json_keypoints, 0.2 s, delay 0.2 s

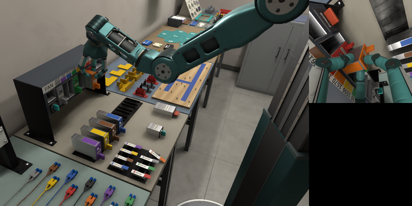R 578 -314 208, 19 -8 -98, -9 99 -10, 25, tips 0 -23 152, 14 8 151, -20 11 152. Base. Camera 395 551 684, -8 -81 -58, -100 4 7
{"arm": {"points": [555.0, -304.2, 324.9, 580.1, -336.4, 209.8, 576.2, -291.9, 205.3], "thumb": [0.0, -22.8, 152.2], "index": [14.3, 8.3, 150.9], "middle": [-19.9, 11.5, 152.1]}, "base": [0.0, 0.0, 0.000]}

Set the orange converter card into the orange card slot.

{"arm": {"points": [554.6, -303.9, 324.8, 580.7, -345.5, 210.7, 575.1, -282.1, 204.3], "thumb": [0.0, -31.5, 152.3], "index": [25.3, 14.6, 152.0], "middle": [-26.4, 15.5, 152.2]}}
